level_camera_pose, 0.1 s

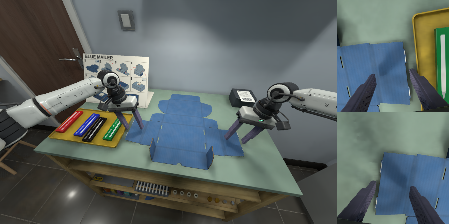R 309 464 332, -19 98 3, -97 -19 15, 70. L -172 464 405, 19 98 -3, -97 19 15, 70. Base. Head 10 42. Camera 1319, 0 67 74, 100 0 0
R577616333481598503403481515070 L457616351519598497403519515070 B500500500 E500500

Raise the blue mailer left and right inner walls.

R576619333481598503403481515070 L458619351519598497403519514070
